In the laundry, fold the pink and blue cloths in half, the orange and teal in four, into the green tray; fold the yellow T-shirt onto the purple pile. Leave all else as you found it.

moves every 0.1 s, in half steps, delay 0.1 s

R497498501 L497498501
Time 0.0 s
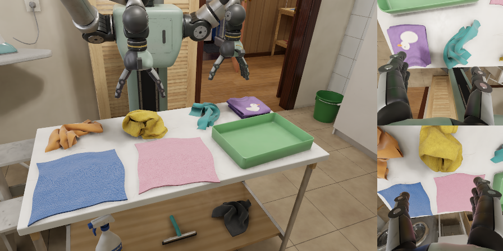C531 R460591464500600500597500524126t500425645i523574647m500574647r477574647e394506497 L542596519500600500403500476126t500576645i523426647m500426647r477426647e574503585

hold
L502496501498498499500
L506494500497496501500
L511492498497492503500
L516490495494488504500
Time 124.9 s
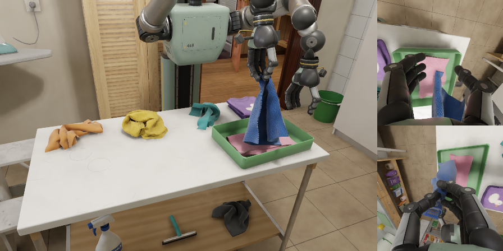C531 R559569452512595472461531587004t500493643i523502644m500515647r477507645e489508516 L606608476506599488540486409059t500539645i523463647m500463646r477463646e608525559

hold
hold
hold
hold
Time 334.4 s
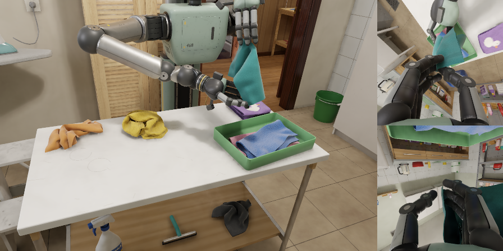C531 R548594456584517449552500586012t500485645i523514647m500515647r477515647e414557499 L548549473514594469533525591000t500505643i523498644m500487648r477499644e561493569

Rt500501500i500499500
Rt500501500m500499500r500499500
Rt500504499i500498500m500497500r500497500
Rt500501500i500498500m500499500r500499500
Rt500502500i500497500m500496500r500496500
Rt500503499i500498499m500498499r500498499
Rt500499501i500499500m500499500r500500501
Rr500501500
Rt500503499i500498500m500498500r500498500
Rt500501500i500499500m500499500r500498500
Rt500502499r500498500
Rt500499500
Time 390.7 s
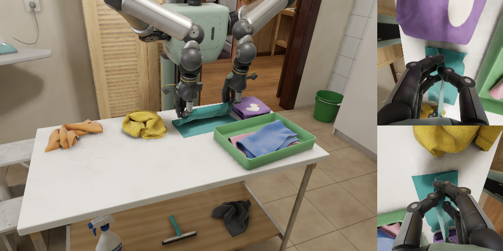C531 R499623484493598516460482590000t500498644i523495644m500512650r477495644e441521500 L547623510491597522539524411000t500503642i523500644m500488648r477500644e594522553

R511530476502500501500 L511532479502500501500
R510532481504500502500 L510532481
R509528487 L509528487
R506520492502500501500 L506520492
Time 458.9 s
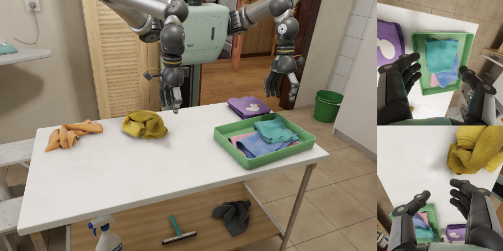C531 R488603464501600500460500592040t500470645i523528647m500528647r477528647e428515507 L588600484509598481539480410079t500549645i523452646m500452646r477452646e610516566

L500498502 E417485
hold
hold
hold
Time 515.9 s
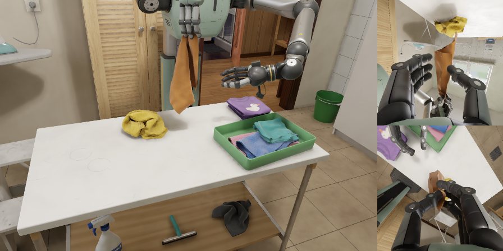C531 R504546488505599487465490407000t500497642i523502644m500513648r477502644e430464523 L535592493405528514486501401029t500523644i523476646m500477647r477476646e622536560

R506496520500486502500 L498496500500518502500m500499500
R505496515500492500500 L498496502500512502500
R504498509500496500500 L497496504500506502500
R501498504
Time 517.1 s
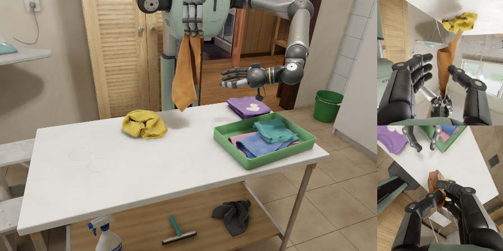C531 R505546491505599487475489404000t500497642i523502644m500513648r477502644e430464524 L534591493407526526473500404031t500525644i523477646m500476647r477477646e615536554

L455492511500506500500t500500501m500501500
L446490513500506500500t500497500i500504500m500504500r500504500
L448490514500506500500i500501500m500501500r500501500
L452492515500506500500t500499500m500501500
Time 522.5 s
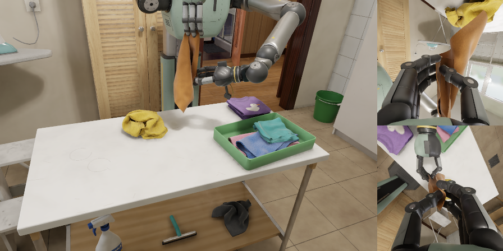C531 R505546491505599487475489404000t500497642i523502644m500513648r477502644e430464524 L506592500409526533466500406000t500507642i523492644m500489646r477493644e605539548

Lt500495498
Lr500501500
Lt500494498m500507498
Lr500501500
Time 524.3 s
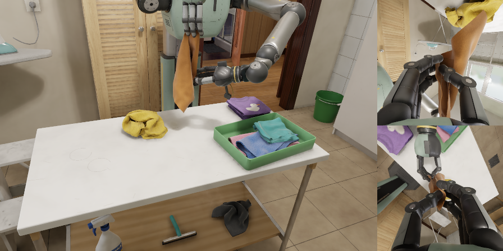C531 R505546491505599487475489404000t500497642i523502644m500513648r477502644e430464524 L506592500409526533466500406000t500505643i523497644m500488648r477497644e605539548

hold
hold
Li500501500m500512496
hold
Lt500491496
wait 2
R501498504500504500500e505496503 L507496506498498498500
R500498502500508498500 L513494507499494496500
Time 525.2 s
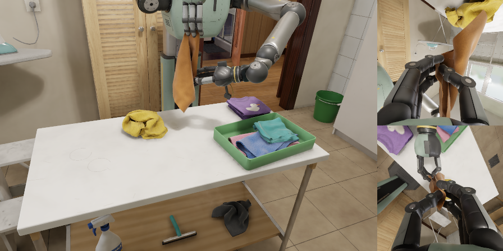C531 R505546491505599487475489404000t500497642i523502644m500513648r477502644e430464524 L506592500409526533466500406000t500505643i523498644m500487648r477498644e605539548

R500498502500514498500 L521490508499492494500i500501500r500501500
R499498504500518498500 L527488510498490491500
R497498504500520498500 L531488510498490489500m500513496
R498498502500520498500 L531488510498490489500
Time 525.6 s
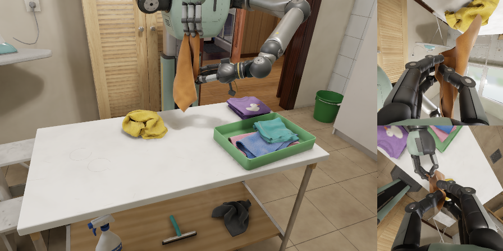C531 R505546491506599488466490407000t500497642i523502644m500513648r477502644e430463524 L510591501409531528471500404000t500505643i523499644m500487648r477498644e611535552

R500498502500520498500 L528488512498490491500
R500498502500520498500 L527486510498490491500r500501499
R497498504500522498500 L529486510498490491500t500490495
R497498504500520498500 L527486510498490491500
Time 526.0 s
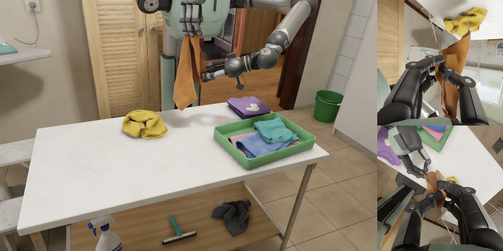C531 R505546491505599487452491413000t500497642i523502644m500513648r477502644e430464524 L517589502409538520479501402000t500505644i523499644m500488648r477499644e619529557

R500500502501520496500 L527486510498490489500e524468521
R500500502501520496500 L527486510498490489500
R497500504500516498500 L521488508498492491500
R499498504500512500500 L515492507
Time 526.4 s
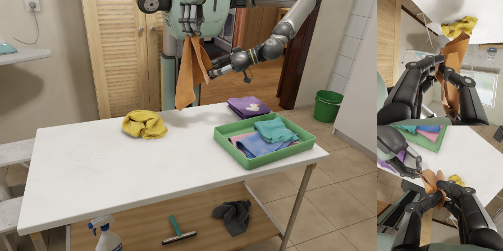C531 R505546491506599487440493421000t500497642i523502644m500513648r477502644e429465523 L522586504411544513486500401000t500505644i523499644m500488648r477499644e624523563

R500498502 L507496504498498498500
hold
L500498502
hold
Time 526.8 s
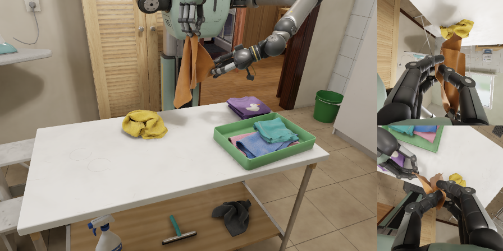C531 R504546491505599487434494425000t500497642i523502644m500513648r477502645e429465523 L525585504412547509489500401000t500505643i523499644m500487648r477499644e626521565

hold
hold
hold
hold
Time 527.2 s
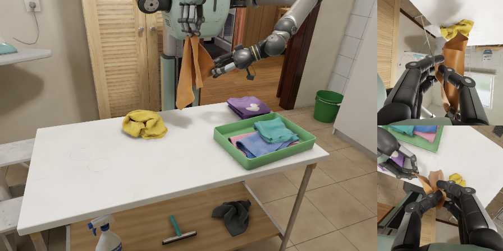C531 R504546491505599487434494425000t500497642i523502644m500513648r477502645e429465523 L525585504412547509489500401000t500505643i523499644m500487648r477499644e626521565

hold
hold
hold
hold
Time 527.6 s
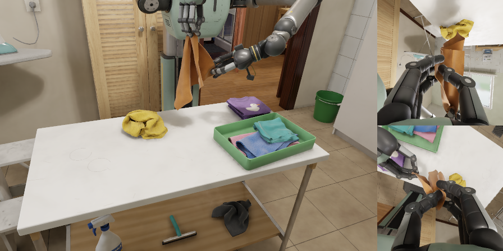C531 R504546491505599487434494425000t500497642i523502644m500513648r477502645e429465523 L525585504412547509489500401000t500505643i523499644m500487649r477499644e626521565

hold
hold
hold
hold
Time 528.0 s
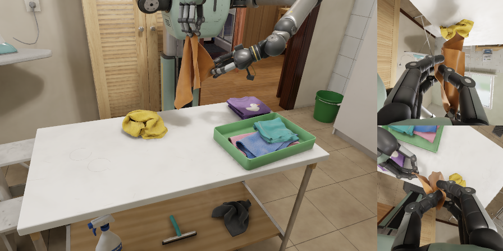C531 R504546491505599487434494425000t500497642i523502644m500513648r477502645e429465523 L525585504412547509489500401000t500505643i523499644m500487649r477499644e626521565

hold
hold
hold
hold
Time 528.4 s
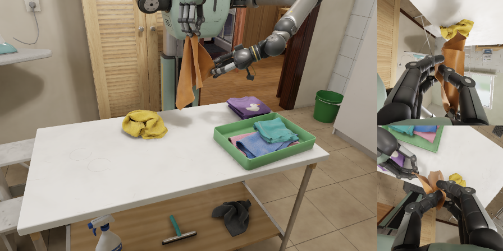C531 R504546491505599487434494425000t500497642i523502644m500513648r477502645e429465523 L525585504412547509489500401000t500505643i523499644m500487649r477499644e626521565

hold
hold
hold
hold
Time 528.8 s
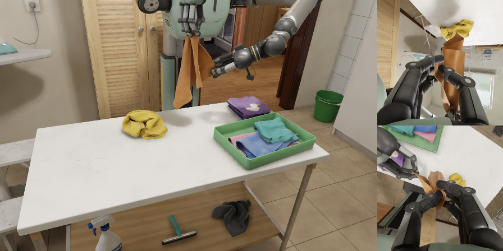C531 R504546491505599487434494425000t500497642i523502644m500513648r477502645e429465523 L525585504412547509489500401000t500505643i523499644m500487649r477499644e626521565

hold
hold
hold
hold
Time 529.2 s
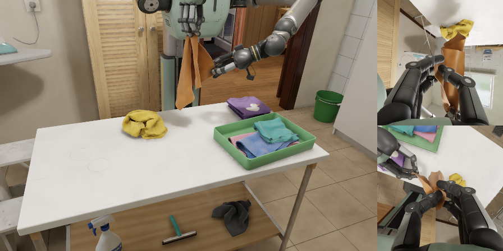C531 R504546491505599487434494425000t500497642i523502644m500513648r477502645e429465523 L525585504412547509489500401000t500505643i523499644m500487649r477499644e626521565

hold
hold
hold
hold
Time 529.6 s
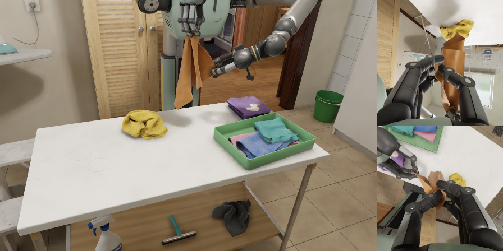C531 R504546491505599487434494425000t500497642i523502644m500513648r477502645e429465523 L525585504412547509489500401000t500504643i523499644m500487649r477499644e626521565

hold
hold
hold
hold
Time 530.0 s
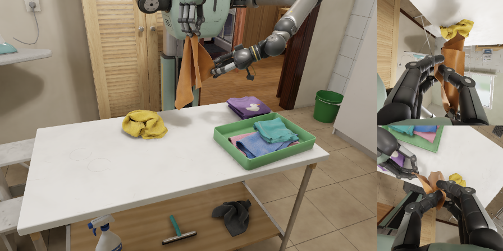C531 R504546491505599487434494425000t500497642i523502644m500513648r477502645e429465523 L525585504412547509489500401000t500504643i523499644m500487649r477499644e626521565

hold
hold
hold
hold
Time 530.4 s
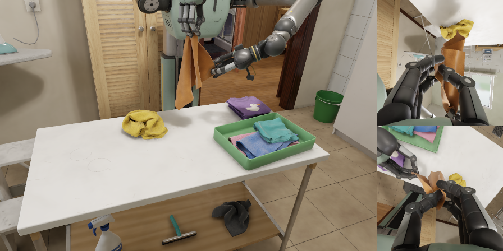C531 R504546491505599487434494425000t500497642i523502644m500513648r477502645e429465523 L525585504412547509489500401000t500504643i523499644m500487649r477499644e626521565

hold
hold
hold
hold
hold
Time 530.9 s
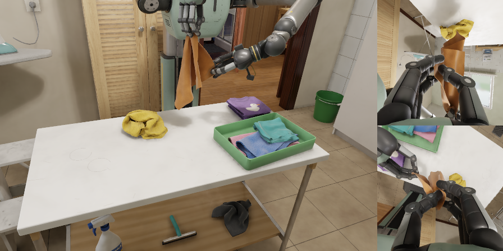C531 R504546491505599487434494425000t500497642i523502644m500513648r477502645e429465523 L525585504412547509489500401000t500504643i523499644m500487649r477499644e626521565

hold
hold
hold
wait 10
R500498502500506498500 L504496503500498498500
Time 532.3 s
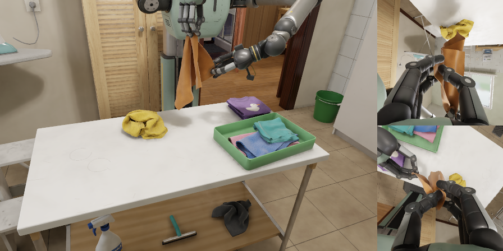C531 R504546491505599487434494425000t500497642i523502644m500513648r477502645e429465523 L525585504412547509489500401000t500504643i523499644m500487649r477499644e626521565

R498498502500512498500 L505492503501496494500
R496500499500518498500 L507488506500496490500
R496500499500524498500 L509486506500494488500
R496500499500526498500e504500499 L511486504501492486500
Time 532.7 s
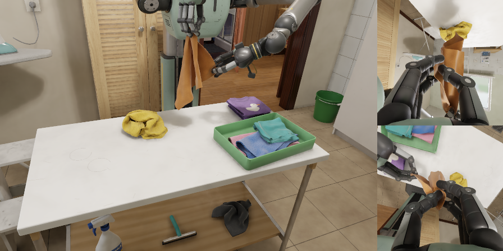C531 R504546491505599487428495431000t500497642i523502644m500513648r477502645e429466522 L526584504414551507492500400000t500504643i523499644m500487649r477499644e627518566

R496502499501526496500 L511486504501494486500
R496502499501526496500 L511486506501494486500
R496502499502524498500 L509486506501494486500
R496502499502526498500 L509486504501494486500
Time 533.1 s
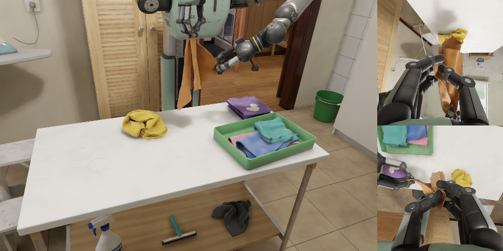C531 R503547490505599487416498446000t500497642i523502644m500513648r477502645e428466522 L529582505420559503497502400000t500504643i523499644m500487649r477499644e627512568

R496502499500526498500 L509486504501494486500
R496502499501526496500 L509486504501494486500
R496502499501526496500 L509486504500494488500
R496502499500526498500 L507486504500494488500
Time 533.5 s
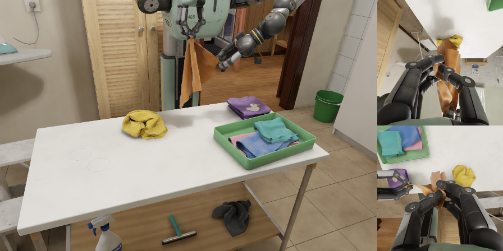C531 R502547489505599488407500464000t500497642i523502644m500513648r477502645e428468521 L531579505426568500502502400000t500504643i523499644m500487649r477499644e626506569

R498504500500524498500 L507486504501492486500
R500504500500524498500e505500497 L509486504501494486500
R498504500501526496500 L507486504503494486500m500514495
R498506500501526496500 L507486504503494486500
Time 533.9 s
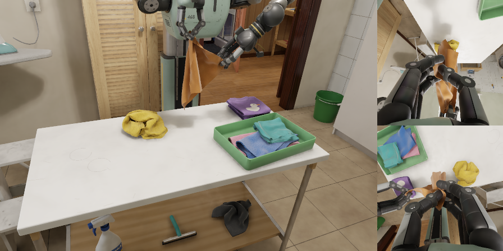C531 R502549488504599488402502482000t500497642i523502644m500513648r477502645e428468520 L533577505433575497507502400000t500504643i523499644m500487649r477499644e625500570

R496508499502526498500 L507488504501494486500
R498506500500526498500 L507488504501494486500e485470501
R500506502501524496500 L507488504501492486500e484470501
R500506502501524496500 L507488504501492486500e484472501
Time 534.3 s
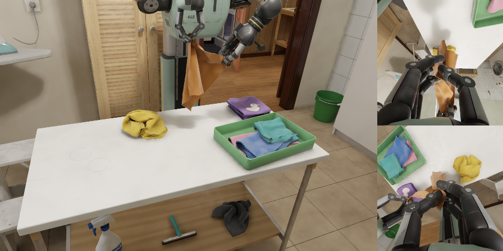C531 R501550488504599488400504503000t500497642i523502644m500513648r477502645e428470519 L535575506442581495513503401000t500504643i523499644m500487649r477499644e622494571

R498508502500526498500 L507488504501494486500
R498508500500526498500 L505488503500494488500
R500510500502526498500 L505490503500494488500
R500510500503524496500 L505490503501494486500
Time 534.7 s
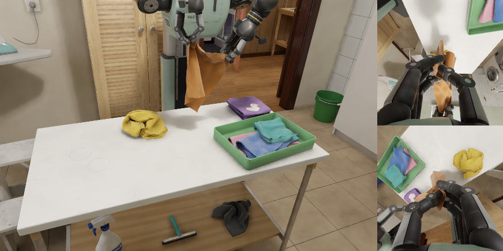C531 R501552487504599488403506522000t500497642i523502644m500513648r477502644e428471517 L537573506451587492518502402000t500504643i523499644m500487649r477499644e619488571

R500510502501526496500 L507490504501494486500
R500510502500526498500 L505490503501494486500
R500510502500526498500e507502495 L504490503501494486500
R502510500501526496500 L506490501501492486500
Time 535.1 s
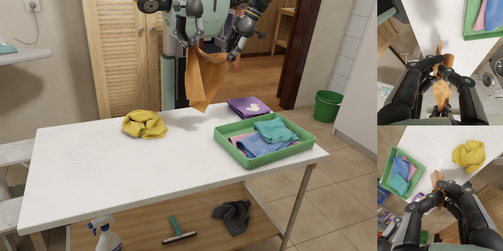C531 R501555487504599489409508541000t500497642i523502644m500513648r477502645e428473515 L539571506461592491523500403000t500504643i523499644m500487649r477499644e615483571

R502510502501524496500 L505490503501492486500
R500512502500524498500 L506490501501494486500
R500512502500526498500 L504492501500494488500
R502512502503526496500 L504492503500494488500
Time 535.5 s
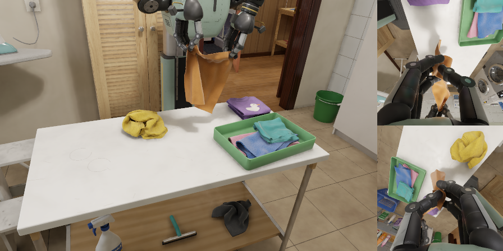C531 R501558487504599489419510558000t500497642i523502644m500513648r477502645e428474514 L541569505471595490528498404000t500504643i523499644m500487649r477499644e609479570

R504514503503526496500 L504492503501494486500
R502514500500526498500 L504492501501492486500
R502512502500524498500 L504494501501492486500
R504512503501524496500 L504494503501494486500
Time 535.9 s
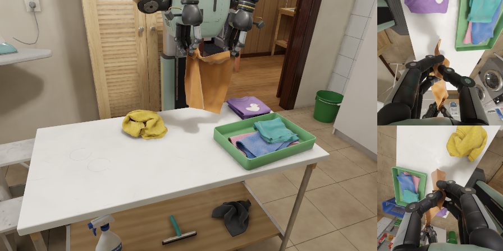C531 R501561486504599490433510573000t500497642i523502644m500513648r477502645e428476512 L542568505482598489533495406000t500504643i523499644m500487649r477499644e604475569

R504514503501526496500 L504494503503494486500
R504514503500526498500e507504493 L504492501501494486500
R504514503500526498500e509502494 L502492500500494488500
R504514503500526498500 L504494503500494488500
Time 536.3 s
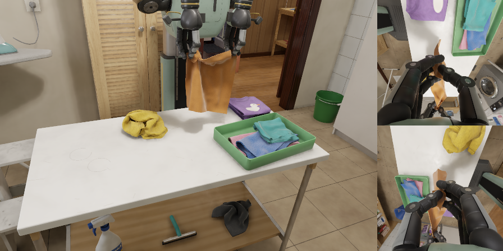C531 R502565486504599490448511585000t500497642i523502644m500513648r477502645e429478511 L543567505493599489537493407000t500504643i523499644m500487649r477499644e596471568

R505514503501524496500 L504494503501494486500
R504510503501520496500 L502496500500494488500
R501508504500514498500 L500498500502496492500
L502498502501498496500
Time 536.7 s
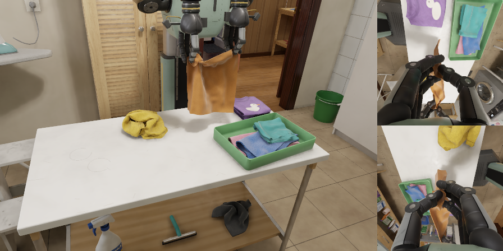C531 R502568486504599490465511593000t500497642i523502644m500513648r477502644e429480509 L543566504503599490540490409000t500504643i523499644m500487649r477499644e590469567

R504500503500502500500
hold
hold
hold
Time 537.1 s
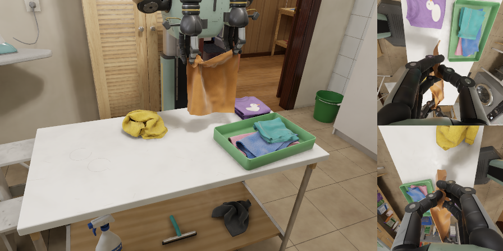C531 R503568486504599490468511594000t500497642i523502644m500513648r477502645e430480509 L544566504505599490541489409000t500504643i523499644m500487649r477499644e588469566

hold
hold
hold
hold
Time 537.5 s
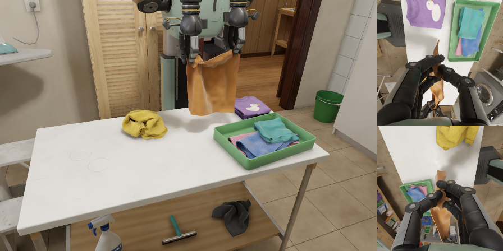C531 R503568486504599490468511594000t500497642i523502644m500513648r477502645e430480509 L544566504504599490541489409000t500504643i523499644m500487649r477499644e588469566

hold
hold
hold
hold
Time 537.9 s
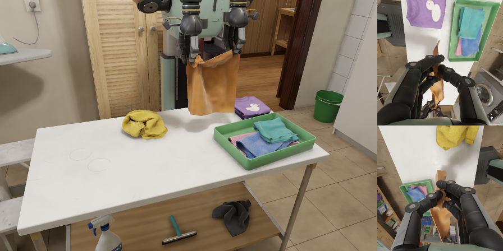C531 R503568486504599490468511594000t500497642i523502644m500513648r477502645e430480509 L544566504504599490541489409000t500504643i523499644m500487649r477499644e588469566

hold
hold
hold
hold
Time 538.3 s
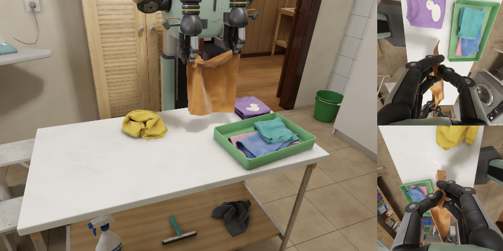C531 R503568486504599490468511594000t500497642i523502644m500513648r477502644e430480509 L544566504504599490541489409000t500504643i523499644m500487649r477499644e588469566

hold
hold
hold
hold
hold
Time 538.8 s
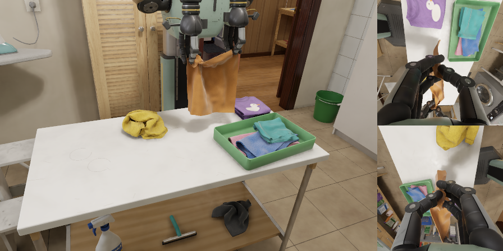C531 R503568486504599490468511594000t500497642i523502644m500513648r477502644e430480509 L544566504504599490541489409000t500504643i523499644m500487649r477499644e588469566

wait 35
R500500502500502500500
R498502502500504500500 L504500503
R496504499500506500500
R494506499500508500500 L504500503
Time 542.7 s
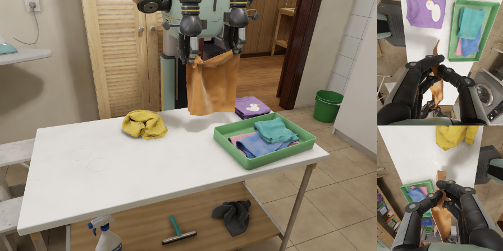C531 R502569486504599490470511595000t500497642i523502644m500513648r477502644e429481508 L544566504504599490541489409000t500503643i523499644m500487649r477499644e588469566

R494506499500510500500 L504500501
R494506499500510498500 L504502501
R495508497500508498500 L504502503
R495508497500508500500 L504500503
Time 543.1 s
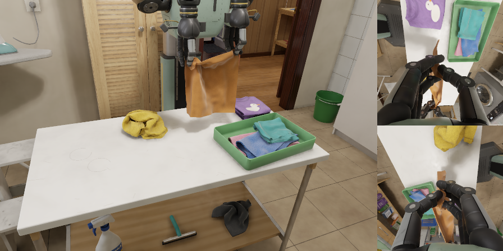C531 R501571485504599490476511597000t500497642i523502644m500513648r477502644e428482508 L544566504504599490541489409000t500503643i523499644m500487649r477499644e589469566

R495508497500510500500 L505500503
R496506499500510500500 L505500503
R496504499500506500500 L504500503
R498502500500504500500 L502500502
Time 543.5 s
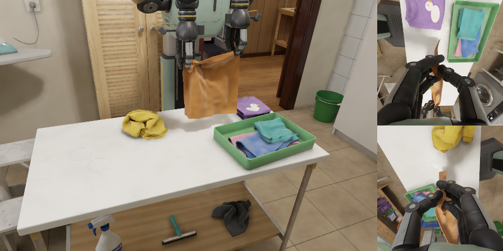C531 R499573484504599490483510598000t500497642i523502644m500513648r477502645e428484507 L545567504504599490541489409000t500503643i523499644m500487649r477499644e589469566

hold
hold
R499498504 L502498502
hold
